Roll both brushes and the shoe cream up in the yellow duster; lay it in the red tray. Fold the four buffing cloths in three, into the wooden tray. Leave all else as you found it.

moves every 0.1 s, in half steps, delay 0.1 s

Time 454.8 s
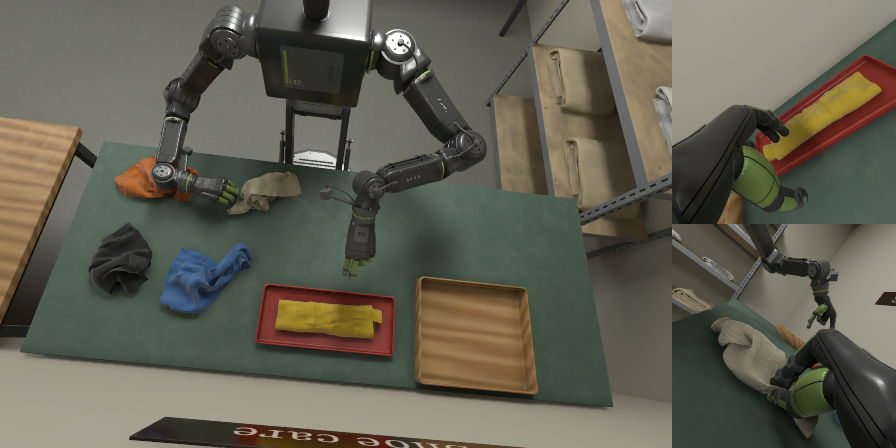C570 R443744359566574487573433485000t514534625i523546624m507551627r491540563l479539557e396724440 L529718301498598482510518598068t515495624i524412626m506411625r490460566l479461560e602679366

Ri493482490r499500497l500500498
R501496502r499500497l500500498
Rl500500498
Rr500501497l500501498
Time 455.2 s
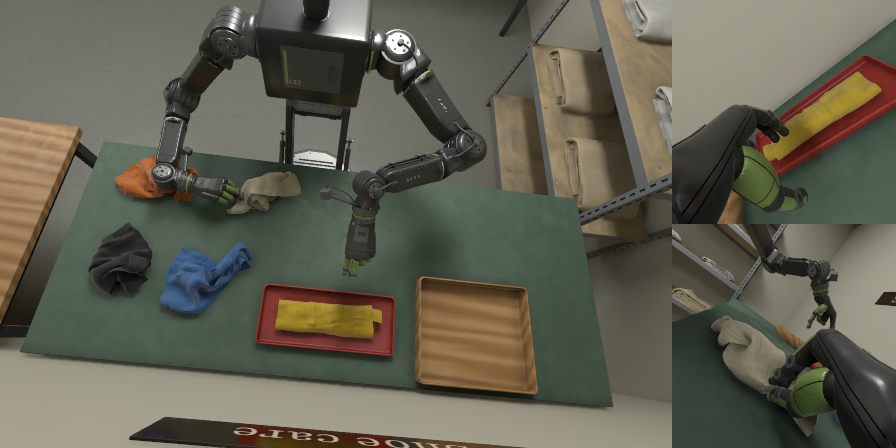C570 R443744359566574487573433485000t514534625i524547625m507551627r490540559l479539554e396724440 L529718301498598482510518598068t515495624i524412626m506411625r490460566l479461560e602679366

hold
Rl500501499
Rr500501499l500501499
Rr500501499
Rl500501499
Rr500501499
Rr499501499
R501496502
R503488501r500501500
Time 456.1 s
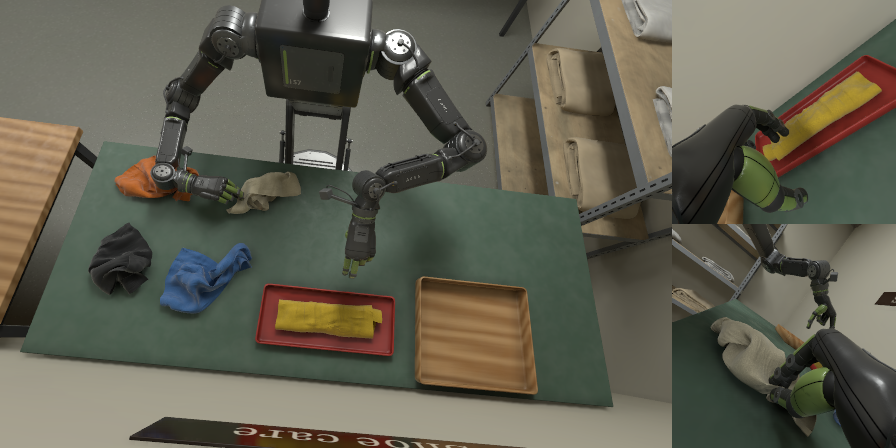C570 R443744359566574487573433485000t514534625i524547625m507551627r490542556l478542551e396724440 L529718301498598482510518598068t515495624i524412626m506411625r490460566l479461560e602679366

R506480501499500503500
R509470499501500504500
R512462496502500506500
R515456497501504504500
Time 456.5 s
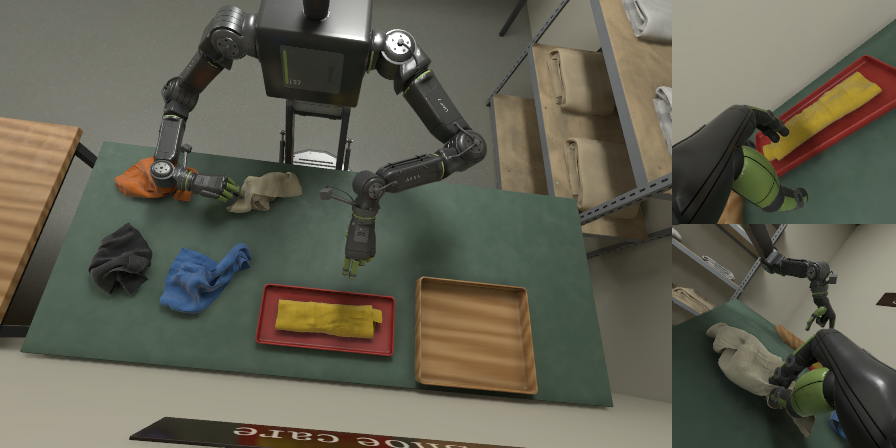C570 R444738359564576488575435485000t514534625i524547625m507551627r490543556l478542551e394722439 L529718301498598482510518598068t515495624i524412626m506411625r490460566l479461560e602679366

R515456497501508504500
R515456497502512503500
R515456494502512503500
R515458494501512504500
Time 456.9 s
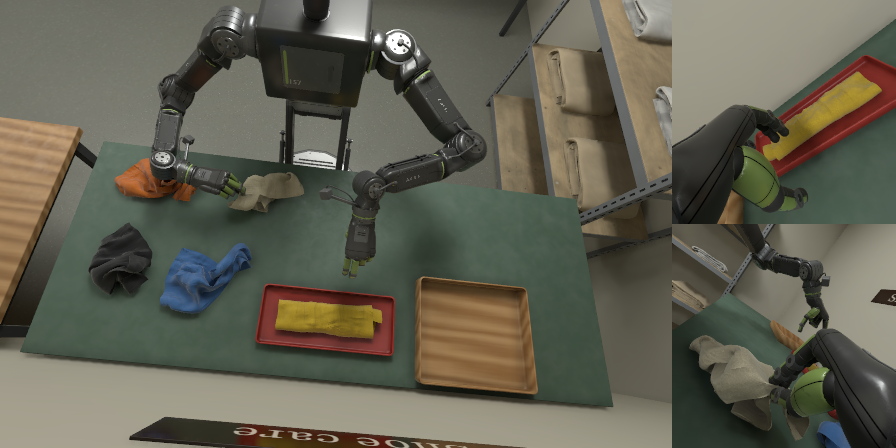C570 R447729358560578484575438478000t514534625i524547625m507551627r490543556l478542551e392720440 L529718302498598482510518598068t515495624i524412626m506411625r490460566l479461560e602679366

R517458493501512504500
R517460493501512504500e484484499
R517458493501514504500e482482495
R517458493501512502500e485484493
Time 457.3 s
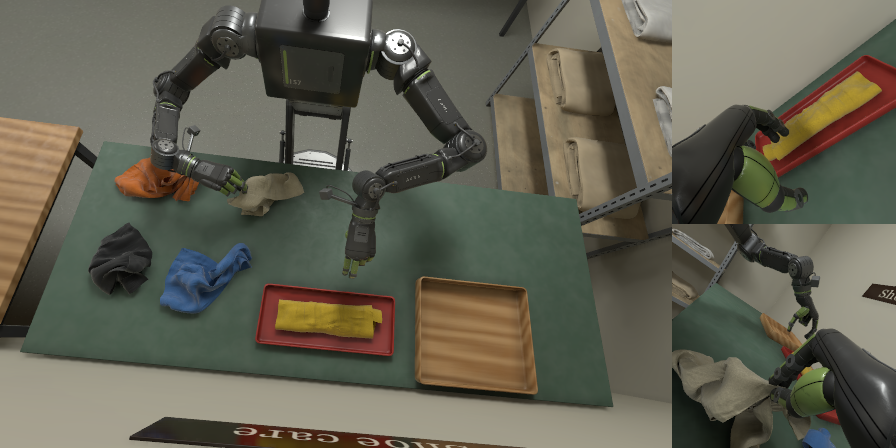C570 R451720356555581479575441470000t514534625i524547625m507551627r490543556l478542551e388717439 L529718301498598482510518598068t515495624i524412626m506411625r490460566l479461560e602679366

R517460493499512503500e489486488
R516466491501510504500
R513474494501508502500
R508484497500506500500
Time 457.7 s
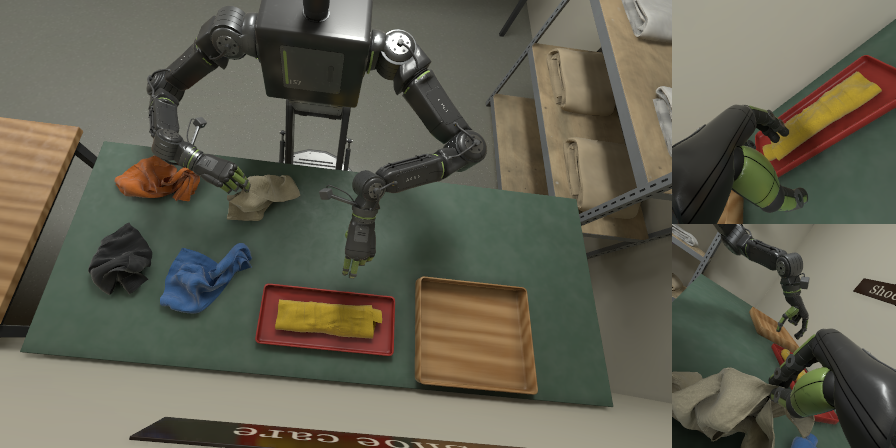C570 R454713353552582476573442464000t514534625i524547625m507551627r490543556l478542551e386714437 L529718301498598482510518598068t515495624i524412626m506411625r490460566l479461560e602679366

hold
hold
hold
hold
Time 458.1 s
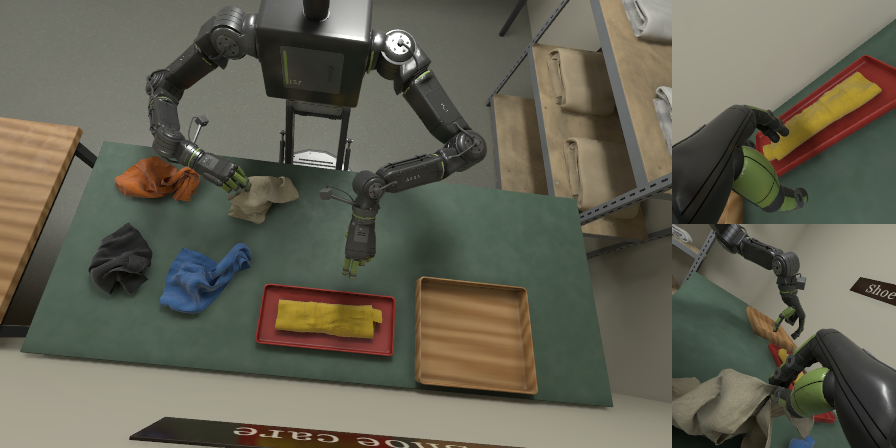C570 R454712353552582475573442463000t514534625i524547625m507551627r490543556l478542551e386714437 L529718301498598482510518598068t515495624i524412626m506411625r490460566l479461560e602679366

hold
hold
hold
R504486499501504502500 L502496506503498508500t500495500i500504500m500505500
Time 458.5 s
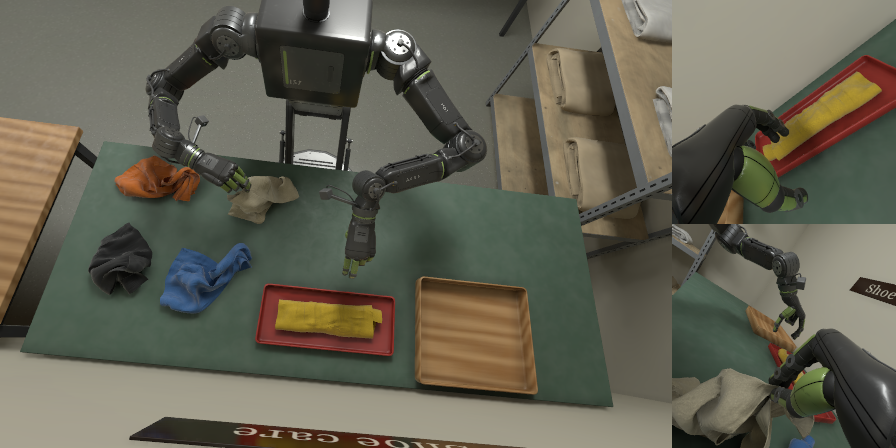C570 R454712353552582475573442463000t514534625i524547625m507551627r490543556l478542551e386714437 L529718301498598482510518598068t515495624i524412626m506411625r490460566l479461560e602679366

R509474496502508503500 L505494511503494515500
R513464491501510504500 L506494515505490521500t500495500i500504500m500505500
R515458490501514504500 L505494518505488525500t500496500i500501500m500501500
R515456490502516503500 L506492520505488525500t500491500i500504500m500504500r500500498l500500498
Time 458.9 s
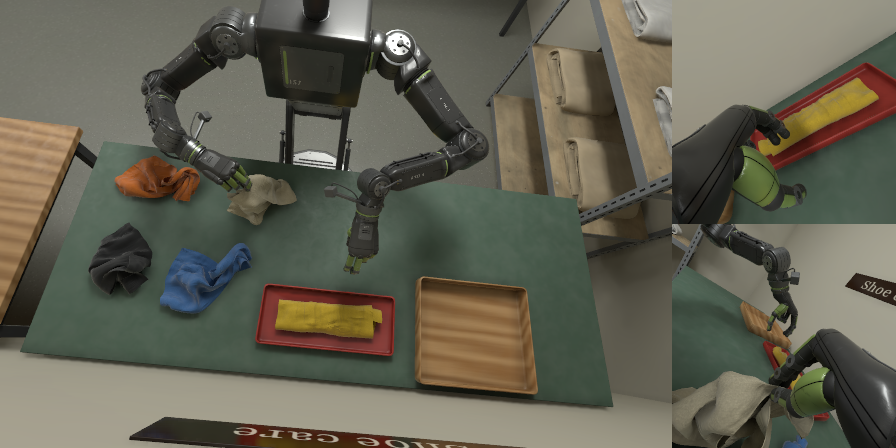C570 R456706351548583472571445457000t514534625i524547625m507551627r490543556l478542551e383710433 L529717304485598485501515599058t515489624i523416626m506417625r490460566l479461560e606681370

R514454488501516502500 L503494522507488527500t500497500i500501500m500502500r500500499l500500499
R513452486501514502500 L502494520505488528500t500502500i500501500m501500500r500499500l500500501
R514452488502514503500 L502496520504488527500m500498500r500500501l500500501
R514452488502516503500 L504496519505488525500
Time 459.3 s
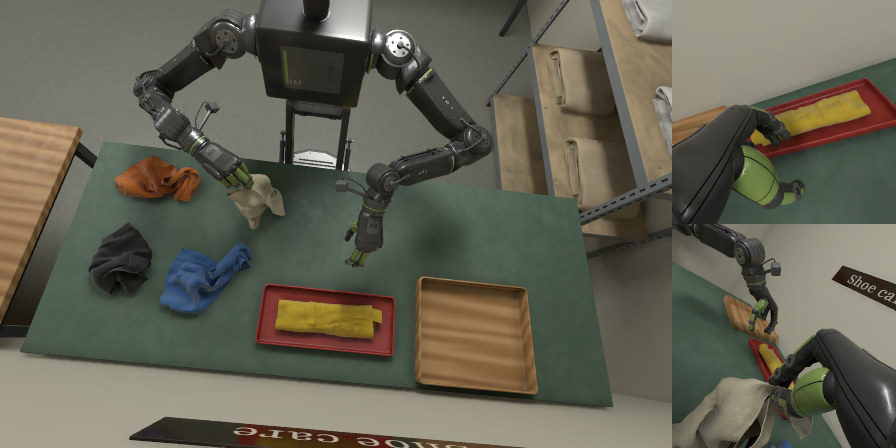C570 R459696348543585468567447448000t514534625i524547625m507551627r490543556l478542551e382706426 L529716309466593486489510599056t515488624i524417626m506417625r490460566l479461560e611683374

R513452486502516503500 L502496520507488527500
R513450486502514503500 L500498522507490527500
R513450486502514503500 L500498522507490527500
R511450488502516503500 L500498522504494527500
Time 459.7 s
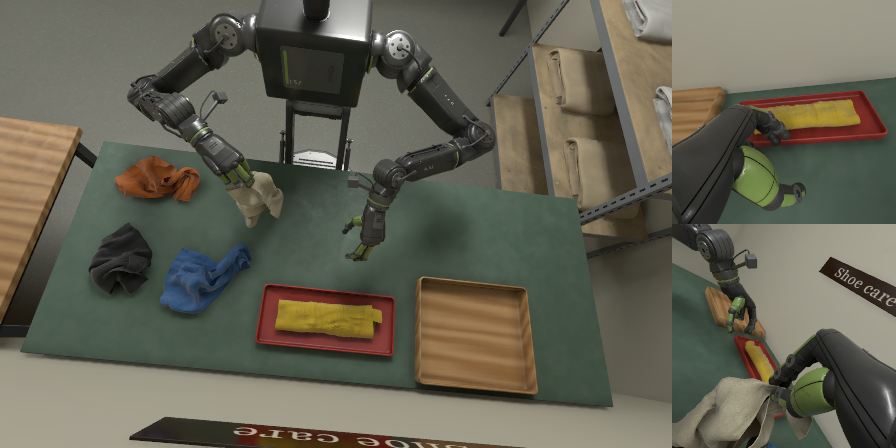C570 R462685344537586465562449440000t513534625i524547625m507551627r490543556l478542551e383701415 L528715313449585487479502598057t515489624i524417626m506417625r490460566l478461560e615685380

R509450489501516502500 L500500522501500526500
R511450488501516502500 L496502522499506527500
R511448488501516502500 L493502522498510528500
R508448487501516502500 L490500521498512528500
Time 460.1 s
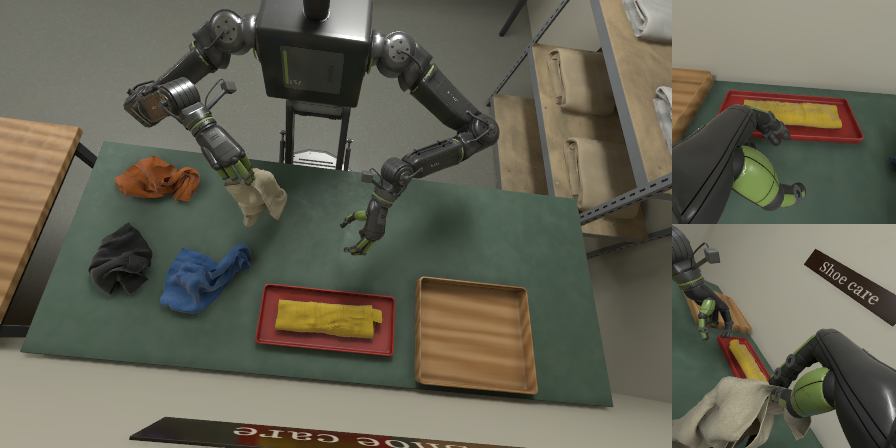C570 R463675341531587462554451432000t513534625i524547624m507551627r490543556l478542551e386695403 L526715317432572489482498598057t515489624i524417626m506417625r490460566l478461560e620687387

R507448485501516502500 L489500522498512528500
R507448485501514502500 L487502524495512528500
R508446487501514502500 L484502523495512528500
R508446487501516502500 L483500521497512527500
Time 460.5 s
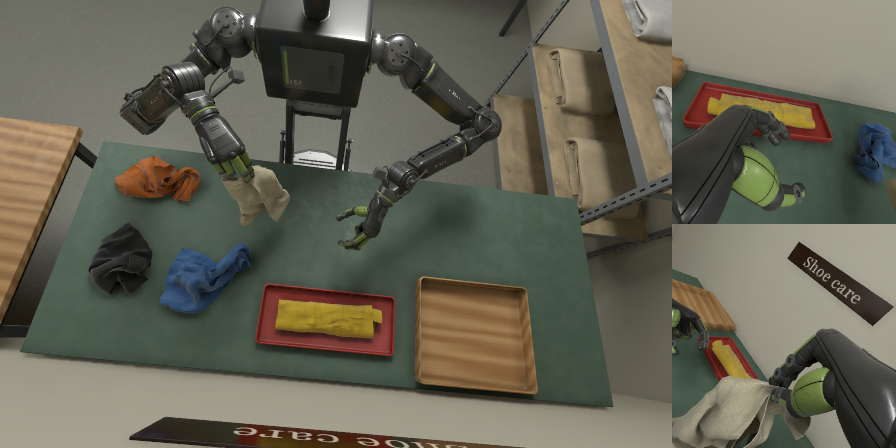C570 R465663337526588460546452425000t513534625i524546624m507551627r490543556l478542551e390687391 L523715322417556494492498600057t515489624i524417626m506417625r490460566l478461560e623689393

R505448487501516502500 L482500523498510526500
R504454488500514500500 L482502520497510524500
R503458491500512500500 L483502517498510521500
R503466493499510503500 L486502515500506517500
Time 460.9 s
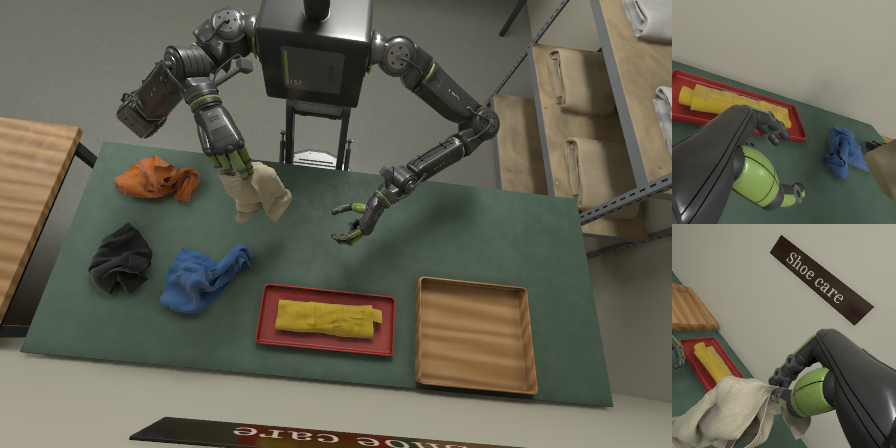C570 R466653334521588458538453420000t513534625i523546624m507551627r490543556l478542551e395678383 L519715326408540500500500600057t515489624i524417626m506417625r490460566l478461560e623692396

R501474494499508503500 L489500512499504513500
R500484500500504500500 L494498509
L498498504499502503500
hold
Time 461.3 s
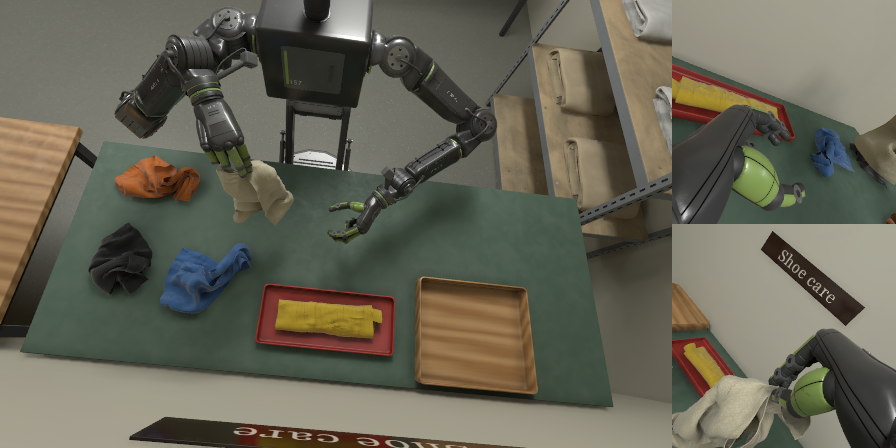C570 R466650333519589457535453419000t513534625i523546624m507551627r490543556l478542551e397674381 L517715328406534502502500600057t515489624i524417626m506417625r490460566l478461560e623693397

R498498501
hold
hold
L497498502
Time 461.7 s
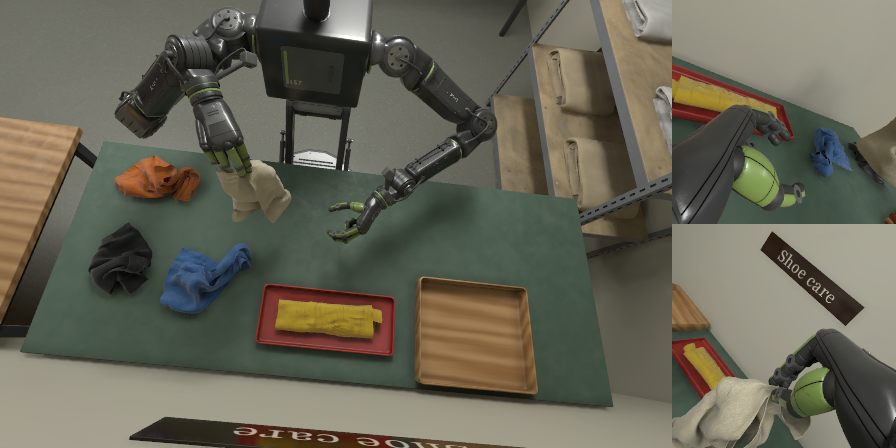C570 R466650333519588457535453419000t513534625i523546624m507551627r490543556l478542551e397674381 L517716328406534502502500600057t515489624i524417626m506417625r490460566l478461560e623693397

R498500504 L495498503
hold
hold
hold
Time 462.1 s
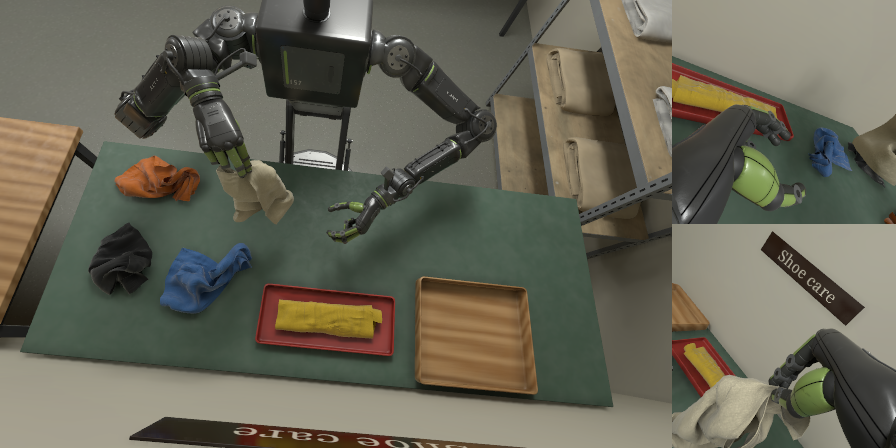C570 R466650333519588457535453419000t513534625i523546624m507551627r490543556l478542551e396674381 L517715328406534502502500600057t515489624i524417626m506417625r490460566l478461560e623693396

hold
hold
hold
hold
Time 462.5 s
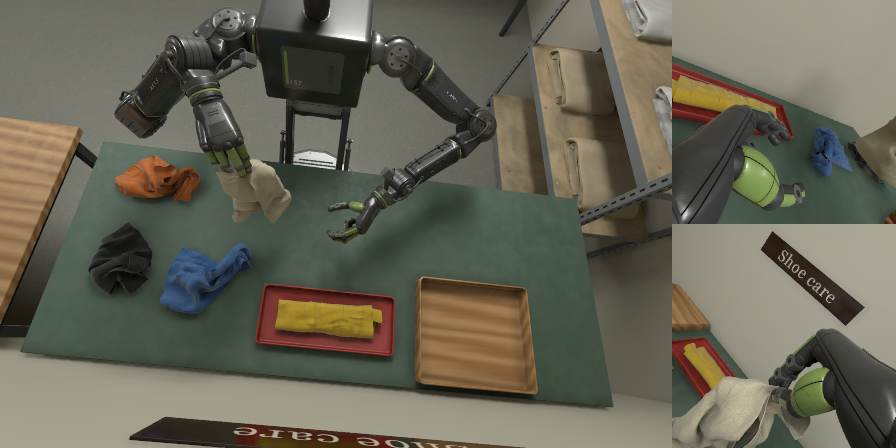C570 R466650333519588457535453419000t513534625i523546624m507551627r490543556l478542551e396674381 L517716328406534502502500600057t515489624i524417626m506417625r490460566l478461560e623693396

hold
hold
hold
hold
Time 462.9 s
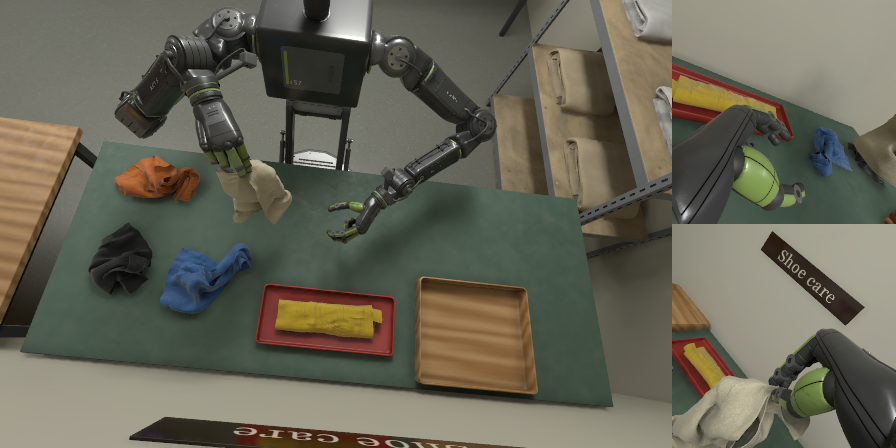C570 R466650333519588457535453419000t513534625i523546624m507551627r490543556l478542551e396674381 L517716328406534502502500600057t515489624i524417626m506417625r490460566l478461560e623693396

hold
hold
hold
hold
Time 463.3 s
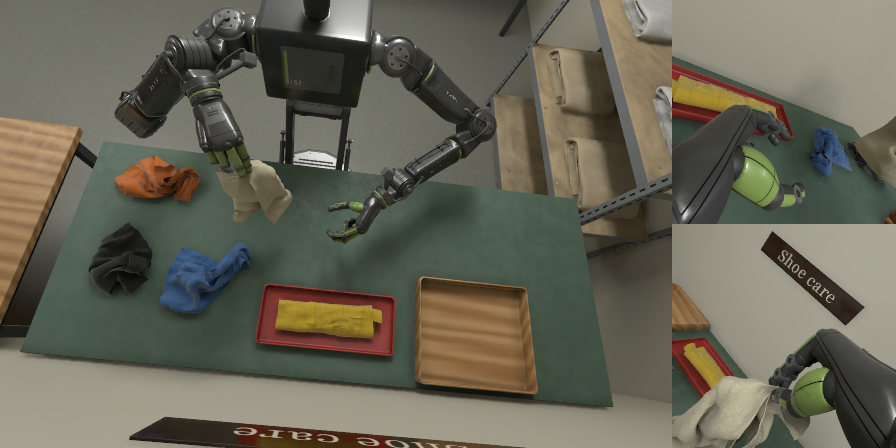C570 R466650333519588457535453419000t513534625i523546624m507551627r490543556l478542551e396674381 L517716328406534502502500600057t515489624i524417626m506417625r490460566l478461560e623693396

hold
hold
R498444501
R498414501
R502518503
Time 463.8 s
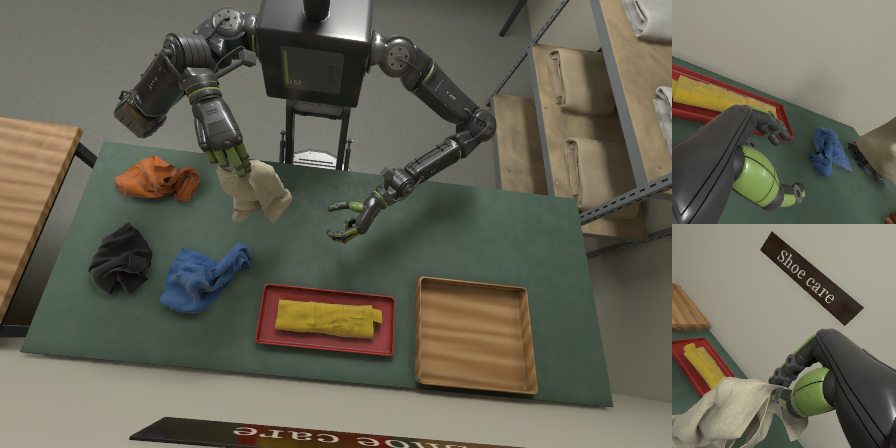C570 R466642333519588457535453419000t513534625i523546624m507551627r490543556l478542551e399667379 L517716328406534502502500600057t515489624i524417626m506417625r490460566l478461560e623693396

R501654502
R495678503e433598585
R495552506e456494545
R497418507e499430481
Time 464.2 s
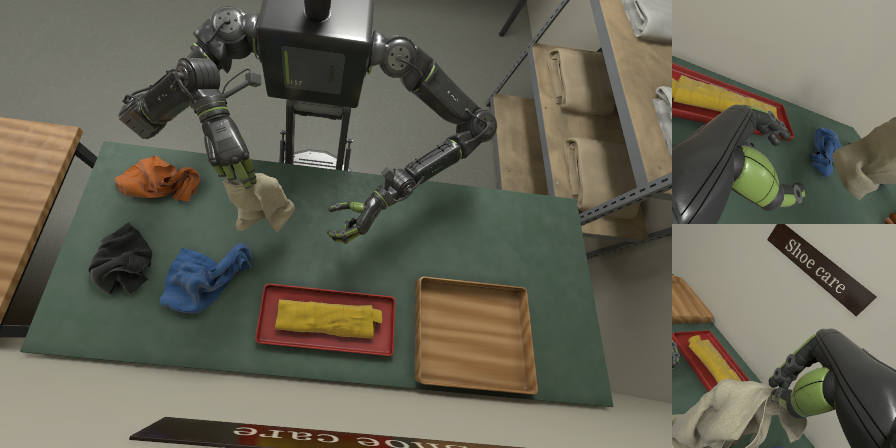C570 R466667333518589458536454419000t513534625i523546624m507551627r490543556l478542551e389680390 L517716327406534502502500600057t515489624i524417626m506417625r490460566l478461560e623693396

R504364502e525408456
R506360501e534406457 Le499500498
R501442502
R498598504
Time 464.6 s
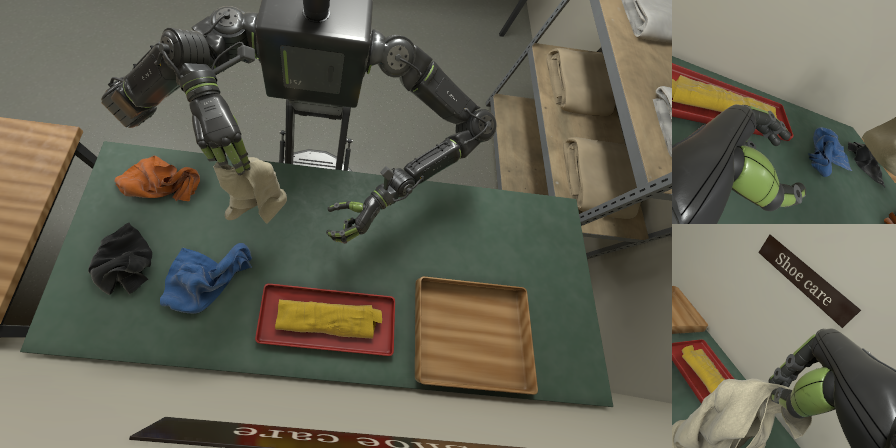C570 R466640333519588457536453419000t513534625i523546624m507551627r490543556l478542551e394664382 L517715328406534502502500600057t515489624i524417626m506417625r490460566l478461560e623693396

R494694502e445614572
R493572505e472526537 L494496502
R496382505e521420466
R505358504e528410456
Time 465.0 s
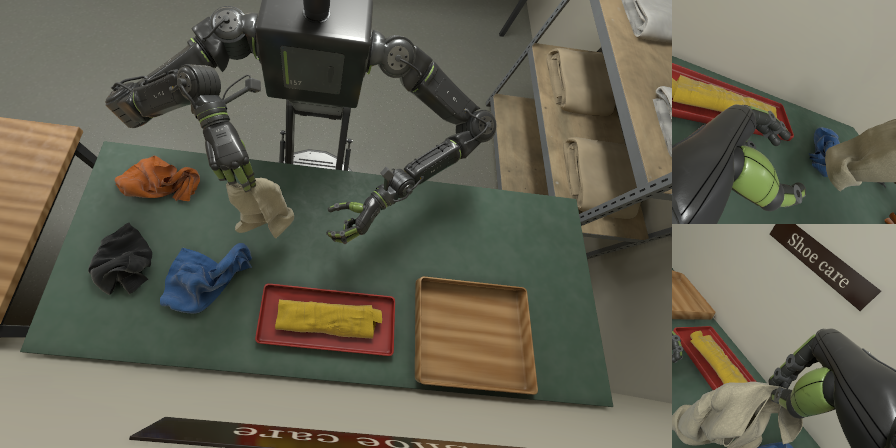C570 R465658333519588457535453419000t513534625i523546624m507551627r490543556l478542551e390669387 L516715328406534502502500600057t515489624i524417626m506417625r490460566l478461560e623693396

R509468506
R502530503
R495522503
hold
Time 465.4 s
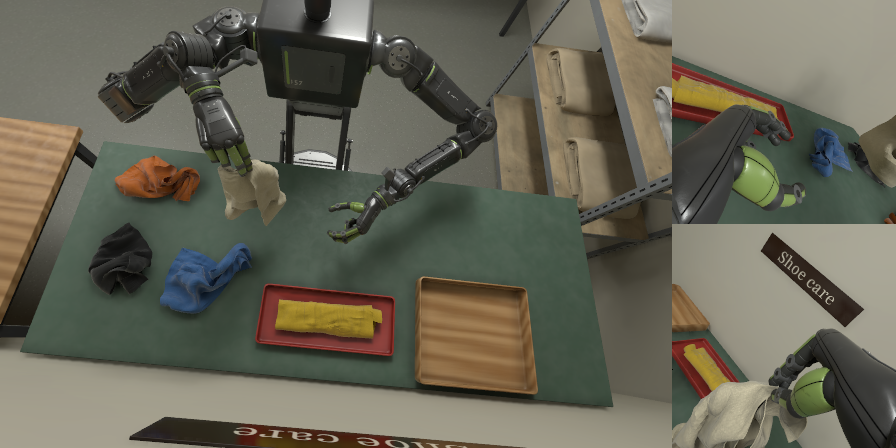C570 R466650333519589458536454419000t513534625i523546624m507551627r490543556l478542551e390667386 L517715328406534502502500600057t515489624i524417626m506417625r490460566l478461560e623693396

hold
hold
hold
hold
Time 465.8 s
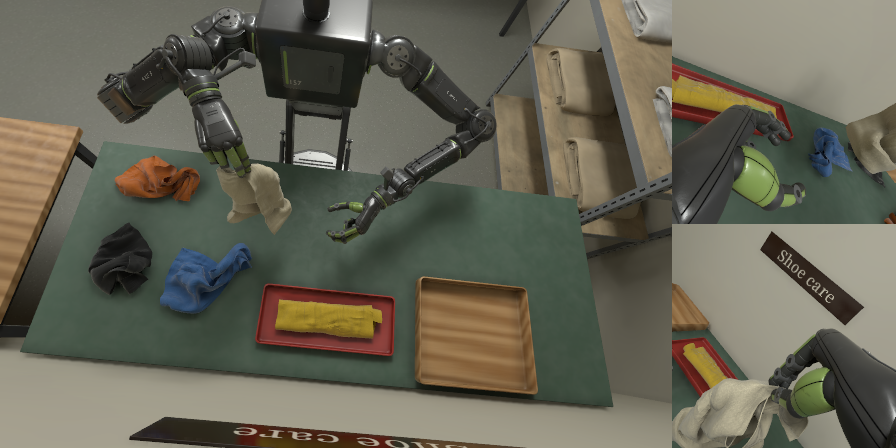C570 R466650333519588457536453419000t513534625i523546624m507551627r490543556l478542551e390667386 L517715328406534502502500600057t515489624i524417626m506417625r490460566l478461560e623693396

hold
hold
hold
hold
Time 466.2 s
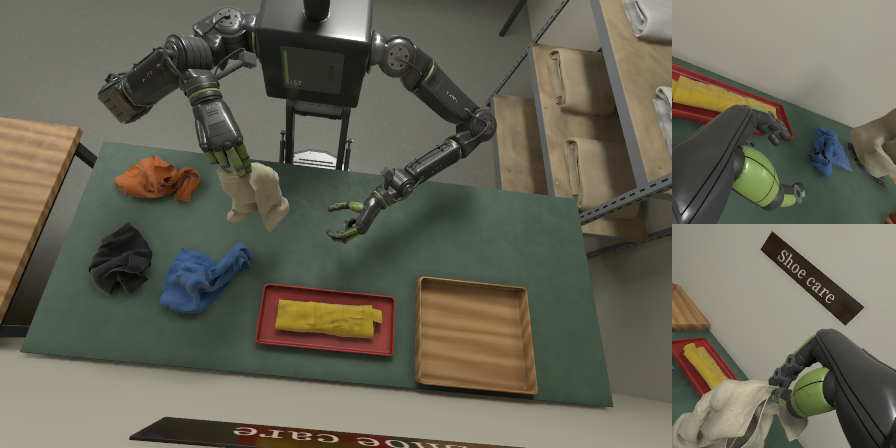C570 R466650333519588457536453419000t513534625i523546624m507551627r490543556l478542551e390667386 L517715328406534502502500600057t515489624i524417626m506417625r490460566l478461560e623693396

hold
hold
hold
hold
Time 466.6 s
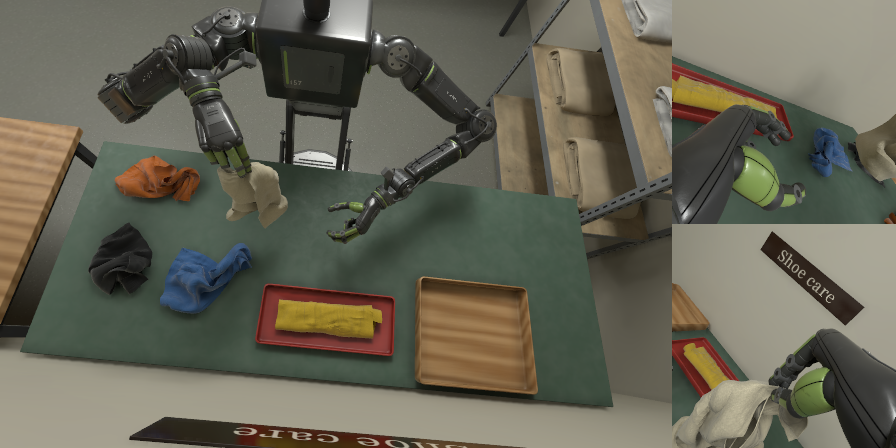C570 R466650333519588457536453419000t513534625i523546624m507551627r490543556l478542551e390667386 L517715328406534502502500600057t515489624i524417626m506417625r490460566l478461560e623693396

hold
hold
hold
hold
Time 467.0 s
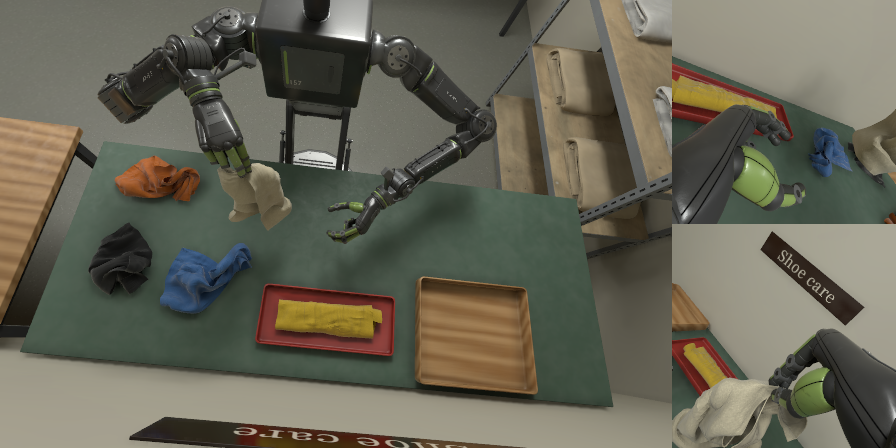C570 R466650333519588457536453419000t513534625i523546624m507551627r490543556l478542551e390667386 L517715328406534502502500600057t515489624i524417626m506417625r490460566l478461560e623693396

hold
hold
hold
hold
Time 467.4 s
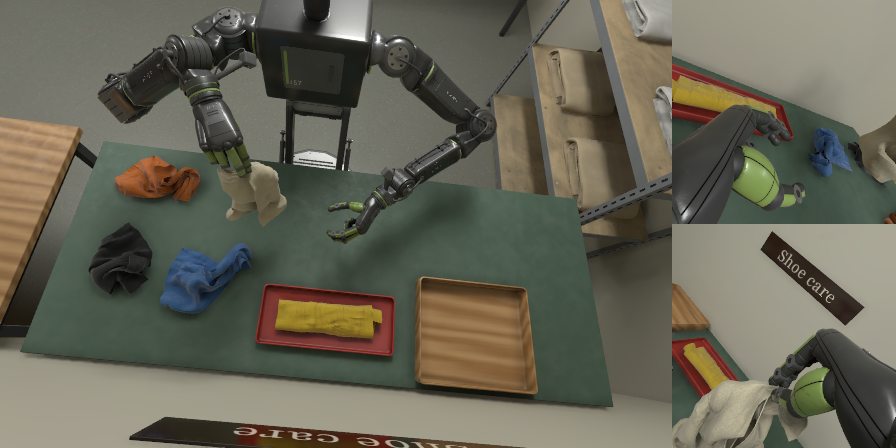C570 R466650333519588457536453419000t513534625i523546624m507551627r490543556l478542551e390667386 L517715328406534502502500600057t515489624i524417626m506417625r490460566l478461560e623693396

hold
hold
hold
hold
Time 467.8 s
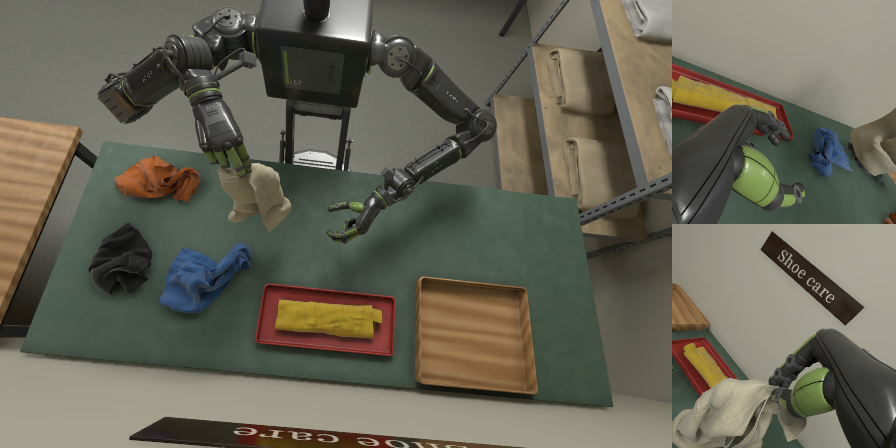C570 R466650333519588457536453419000t513534625i523546624m507551627r490543556l478542551e390667386 L517715328406534502502500600057t515489624i524417626m506417625r490460566l478461560e623693396

hold
hold
hold
hold
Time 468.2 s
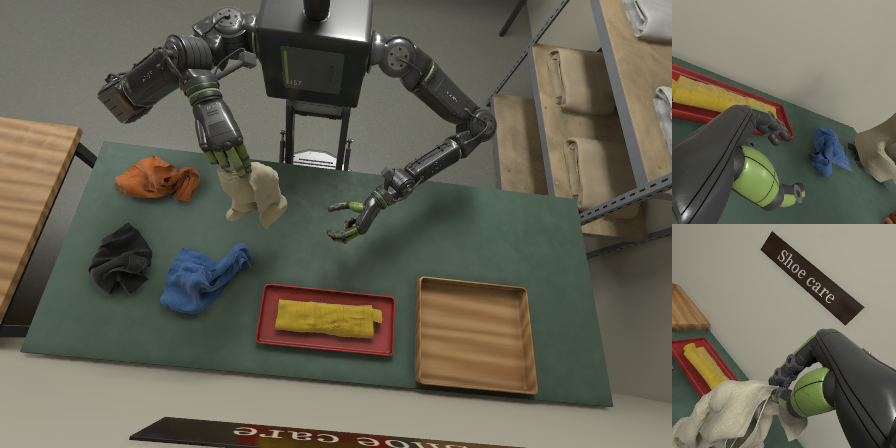C570 R466650333519588457536453419000t513534625i523546624m507551627r490543556l478542551e390667386 L517715328406534502502500600057t515489624i524417626m506417625r490460566l478461560e623693396

hold
hold
hold
hold
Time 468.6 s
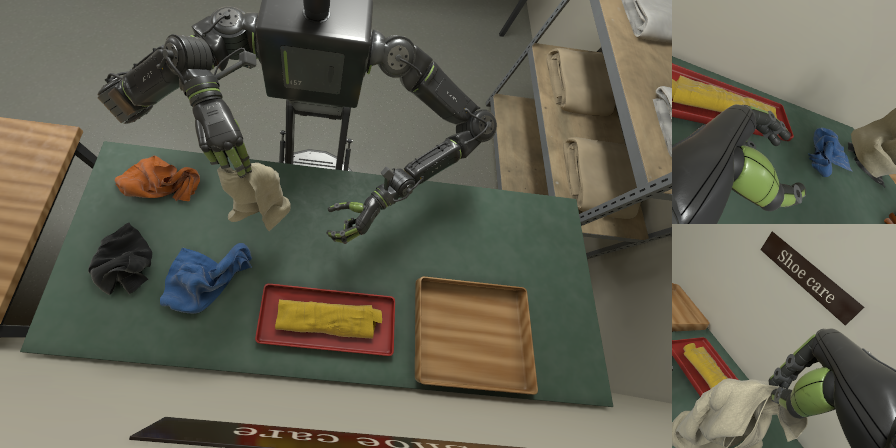C570 R466650333519588457536453419000t513534625i523546624m507551627r490543556l478542551e390667386 L517715328406534502502500600057t515489624i524417626m506417625r490460566l478461560e623693396

hold
hold
hold
hold
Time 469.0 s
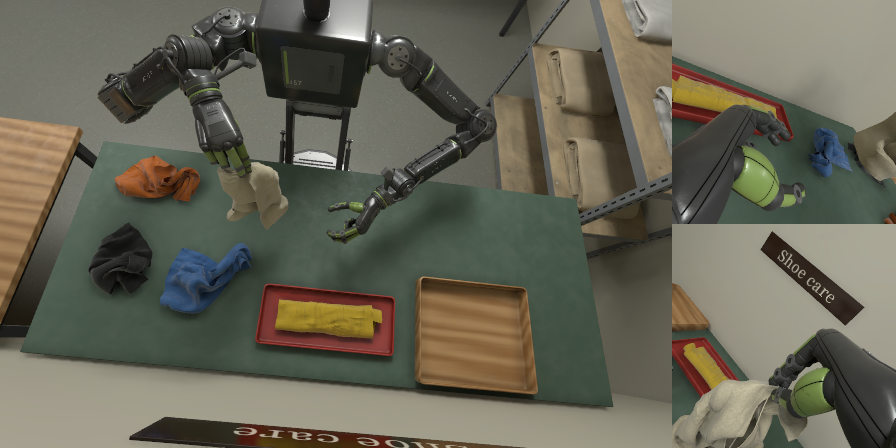C570 R466650333519588457536453419000t513534625i523546624m507551627r490543556l478542551e390667386 L517715328406534502502500600057t515489624i524417626m506417625r490460566l478461560e623693396

hold
hold
hold
hold
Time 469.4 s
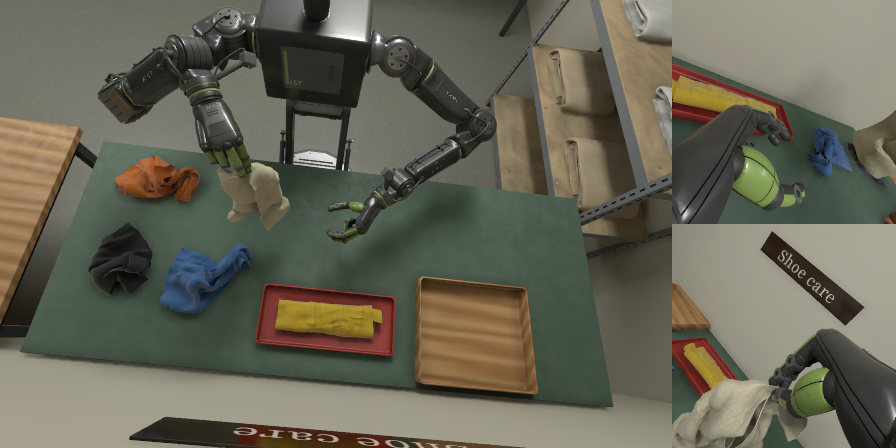C570 R466650333519588457536453419000t513534625i523546624m507551627r490543556l478542551e390667386 L517715328406534502502500600057t515489624i524417626m506417625r490460566l478461560e623693396

hold
R499498498502508499500 L497492502t500503500i500497500m500498500
R498498494503516501500 L497488502499500503500
R499496491506520501500 L497484502
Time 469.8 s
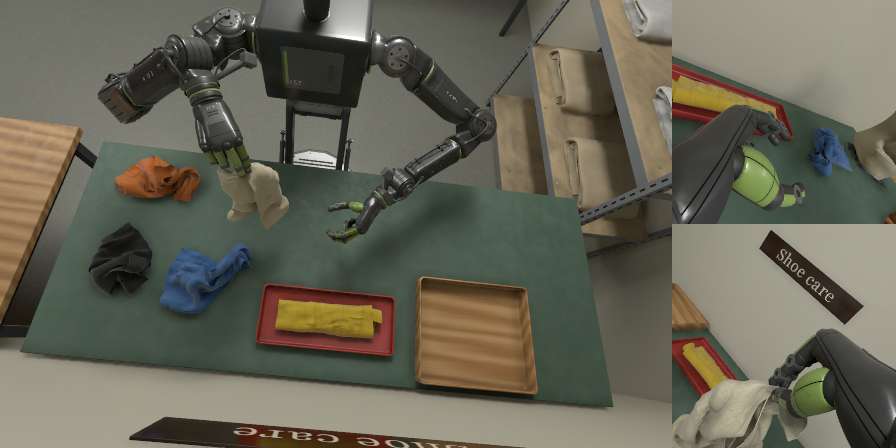C570 R466650332518589458532454417000t513534625i523546624m507551627r490543556l478542551e391666385 L516714328406533502502500600059t515490624i524416626m506416625r490460566l478461560e623693396

R499496491506524501500 L497482499499500503500
R499494491506524501500 L496482501501500504500
R499496491506524501500 L494482502501500504500
R499496491506524501500 L494482502498500504500
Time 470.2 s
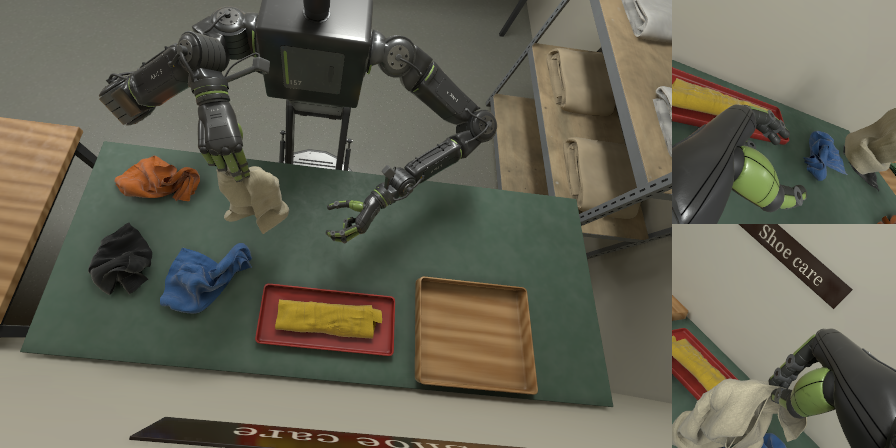C570 R465650330510591459517458411000t513534625i523546624m507551627r490543556l478542551e396661381 L516711327405531502502499600062t515492624i524415626m506415625r490460566l478461560e623693396

R499496491506524501500 L494482502498500504500e498496494
R499496491506526501500 L494482502501500504500
R497496492504524502500e519468489 L494482502501500504500
R497496492506524501500m496478486e514460495 L492484503501500504500
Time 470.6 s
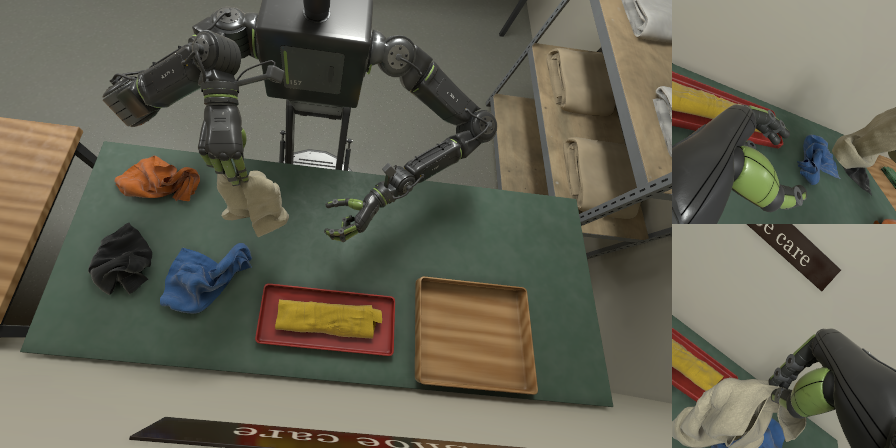C570 R465649327502593462500462407000t513534625i523546624m507551627r490543556l478542551e401656377 L515708327404528502502500600062t515492624i524414626m506415625r490460566l478461560e622693395

R497496492506524501500e513456498 L492484503501500504500
R497496492506524501500e516456499 L492484503499500503500
R497494492506524501500e516458499 L492482503499500503500
R496496491506524501500e519458499 L492484503501500504500
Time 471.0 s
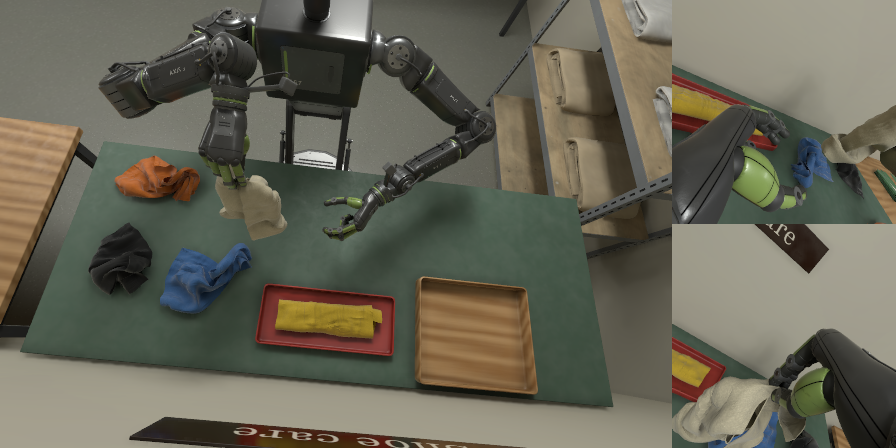C570 R464649325495594467483467407000t512534625i523546624m507551627r490543556l478542551e405646377 L513704327403525502502500600062t515492624i524414626m506415625r490460566l478461560e622693394

R499496491504524499500e522458500 L491484501499500506500
R497496492504524499500e520462501 L491484501
R495496493503524498500e520466501 L491484504499500503500
R497496492503524498500e521464502 L491484504501500504500
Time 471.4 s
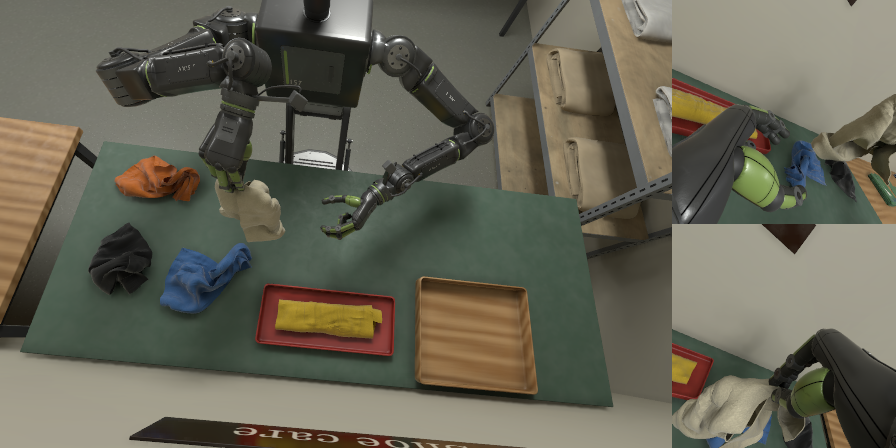C570 R464649323490596472466470411000t512534625i523546624m507551627r490543556l478542551e409637377 L511701327402522502502500600062t515492624i524414626m506415625r490460566l478461560e621695393

R496496491503524498500e523466501 L489486505501500504500
R495496493503524498500e524468503 L489486505501500504500
R495496493504524495500e524468503 L489484505501500504500
R497494492504524495500e527468503 L488484504499500506500
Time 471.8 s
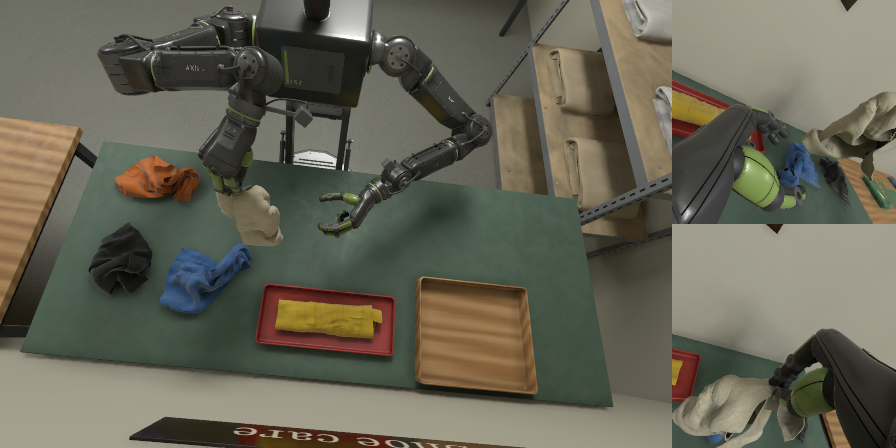C570 R463649320487597477450474418000t512534625i523546624m507551627r490543556l478542551e414630378 L509698327402518502502499600062t515492624i524414626m506415625r490460566l478461560e619696393

R495494493503524498500e528470502 L488484504
R495496493503524498500e528474502 L488486504499500503500
R495496493502524496500e531472503 L488484504501500504500
R495496493502524496500e531474503 L486486505501500504500
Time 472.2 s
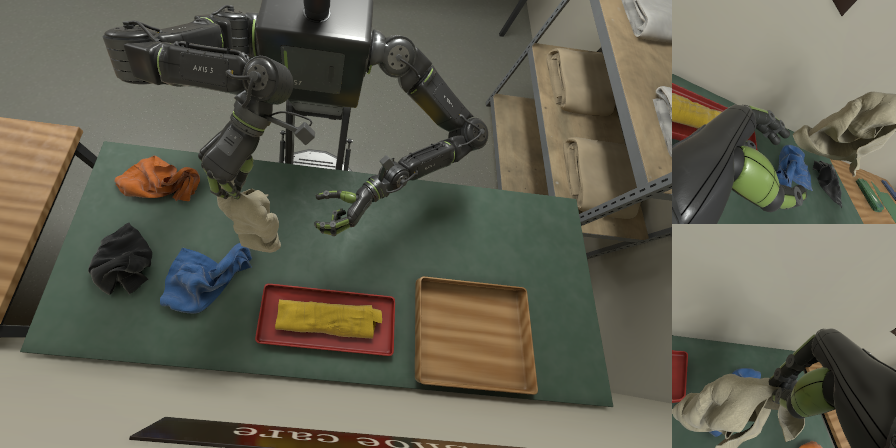C570 R463648318487598483434478428000t512534625i523546624m507551627r490543556l478542551e420623379 L507695327401515502502500600062t515492624i524414626m506415625r490460566l478461560e617699392

R495496493503524498500e533476502 L486486505499500503500
R495496493505524497500e536478502 L485486503501500504500
R495496493504524495500e536480502 L485486503499500506500
R497496495502522496500e534482503 L486488505
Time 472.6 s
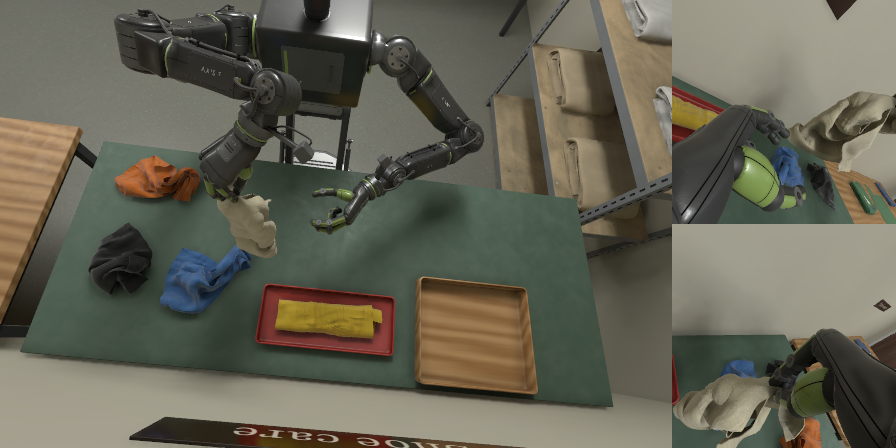C570 R462648316487598489422483440000t511534625i523545624m507551627r490543556l478542551e427618380 L504692328401512502502500600062t515492624i524414626m506415625r490460566l478461560e615702390

R495496496503520498500e533484502 L486488505499500503500
R495496496503518498500 L488488504
R496496498501516497500e526492499 L489490505499500503500
R497498499502512499500 L491492504
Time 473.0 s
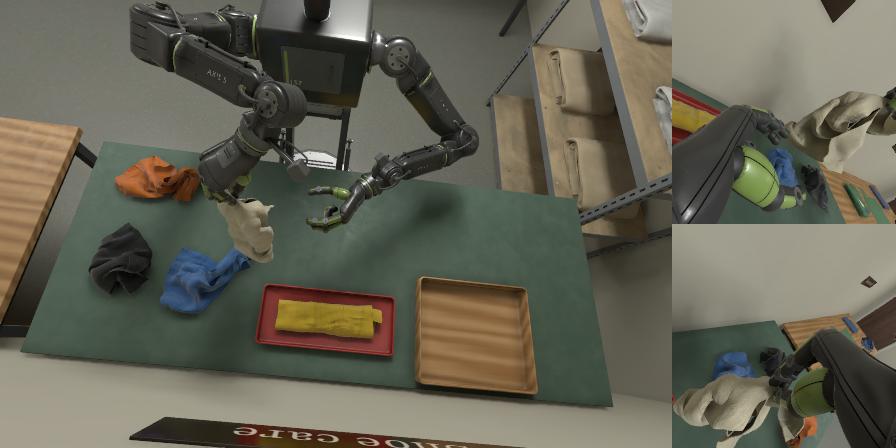C570 R462648315487599493413486453000t511534625i523545624m507551627r490543556l478542551e434615380 L502690328401510502502500600062t515492624i524414626m506415625r490460566l478461560e613704389

R497496499500508500500e517492503 L493494505
L495496503
R498496504 L497498502501500502500
hold
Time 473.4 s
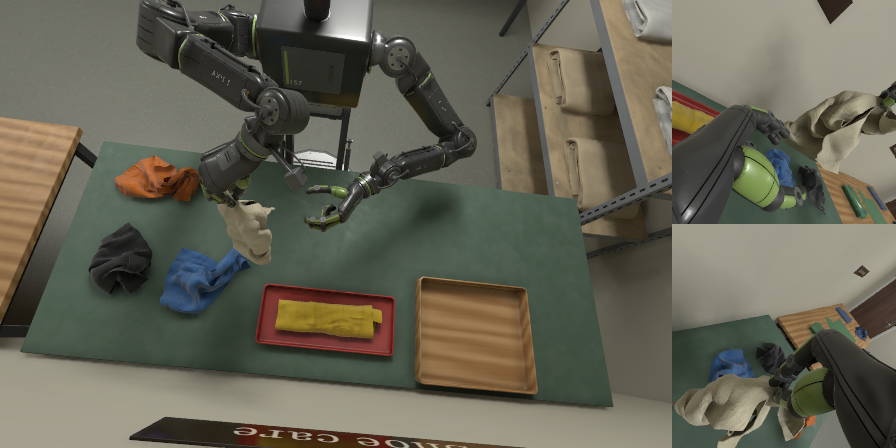C570 R462648314487599494411486457000t511534625i523545624m507551627r490543556l478542551e436614381 L501689328400509502502500600062t515492624i524414626m506415625r490460566l478461560e612704389

hold
hold
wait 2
R495498503
hold
